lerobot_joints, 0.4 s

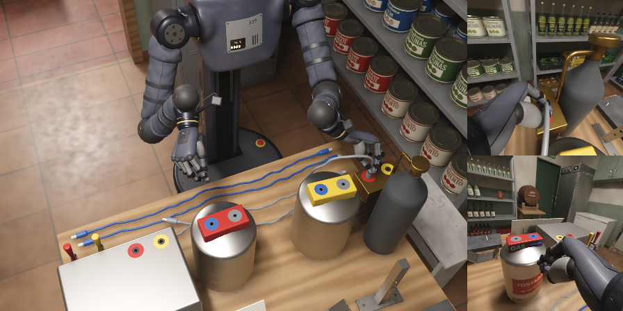R joints 21 23 -1 136 3 -96 60, 528 -289 1054, 57 21 -80, 67 -69 29, 0, tips 16 46 121, 25 53 126, 4 48 125, -10 41 60, -22 40 55. L joints 52 -2 -30 84 -32 -114 112, 666 154 1037, 63 3 -77, 3 -100 -1, 0, tips 19 -43 123, 23 -48 123, 7 -61 123, -10 -43 55, -22 -42 51. Torso joints 687. Base. Camera 1264 -515 2165, -56 23 -80, 38 93 1
{"right_j1.pos": 20.5, "right_j2.pos": 23.0, "right_j3.pos": -0.6, "right_j4.pos": 136.1, "right_j5.pos": 3.1, "right_j6.pos": -96.3, "right_j7.pos": 59.8, "right_grip.pos": 0, "right_thumb_x.pos": 15.8, "right_thumb_y.pos": 46.5, "right_thumb_z.pos": 121.4, "right_index_x.pos": 24.8, "right_index_y.pos": 52.9, "right_index_z.pos": 126.3, "right_middle_x.pos": 4.3, "right_middle_y.pos": 48.3, "right_middle_z.pos": 124.7, "right_ring_x.pos": -10.1, "right_ring_y.pos": 41.2, "right_ring_z.pos": 60.3, "right_little_x.pos": -21.6, "right_little_y.pos": 40.3, "right_little_z.pos": 54.5, "left_j1.pos": 51.6, "left_j2.pos": -2.5, "left_j3.pos": -30.4, "left_j4.pos": 84.3, "left_j5.pos": -31.6, "left_j6.pos": -114.4, "left_j7.pos": 111.8, "left_grip.pos": 0, "left_thumb_x.pos": 18.9, "left_thumb_y.pos": -43.1, "left_thumb_z.pos": 122.6, "left_index_x.pos": 22.9, "left_index_y.pos": -47.8, "left_index_z.pos": 122.8, "left_middle_x.pos": 7.4, "left_middle_y.pos": -60.9, "left_middle_z.pos": 122.6, "left_ring_x.pos": -9.7, "left_ring_y.pos": -43.2, "left_ring_z.pos": 55.5, "left_little_x.pos": -22.0, "left_little_y.pos": -41.7, "left_little_z.pos": 50.7, "t1.pos": 686.7, "forward.pos": 0.0, "left.pos": 0.0, "turn_left.pos": 0.0}

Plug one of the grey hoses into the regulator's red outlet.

{"right_j1.pos": 20.4, "right_j2.pos": 23.0, "right_j3.pos": -0.4, "right_j4.pos": 135.9, "right_j5.pos": 3.3, "right_j6.pos": -96.1, "right_j7.pos": 59.7, "right_grip.pos": 0, "right_thumb_x.pos": 15.1, "right_thumb_y.pos": 45.2, "right_thumb_z.pos": 122.5, "right_index_x.pos": 24.3, "right_index_y.pos": 51.4, "right_index_z.pos": 125.0, "right_middle_x.pos": 4.1, "right_middle_y.pos": 50.4, "right_middle_z.pos": 125.2, "right_ring_x.pos": -10.6, "right_ring_y.pos": 41.5, "right_ring_z.pos": 59.6, "right_little_x.pos": -20.7, "right_little_y.pos": 40.4, "right_little_z.pos": 54.2, "left_j1.pos": 50.7, "left_j2.pos": -2.6, "left_j3.pos": -30.3, "left_j4.pos": 83.6, "left_j5.pos": -30.9, "left_j6.pos": -113.9, "left_j7.pos": 112.4, "left_grip.pos": 0, "left_thumb_x.pos": 23.1, "left_thumb_y.pos": -84.4, "left_thumb_z.pos": 94.5, "left_index_x.pos": 18.0, "left_index_y.pos": -30.4, "left_index_z.pos": 112.9, "left_middle_x.pos": 4.5, "left_middle_y.pos": -37.8, "left_middle_z.pos": 112.4, "left_ring_x.pos": -9.9, "left_ring_y.pos": -43.5, "left_ring_z.pos": 55.3, "left_little_x.pos": -21.6, "left_little_y.pos": -41.7, "left_little_z.pos": 50.7, "t1.pos": 685.9, "forward.pos": -0.1, "left.pos": 0.0, "turn_left.pos": 0.0}
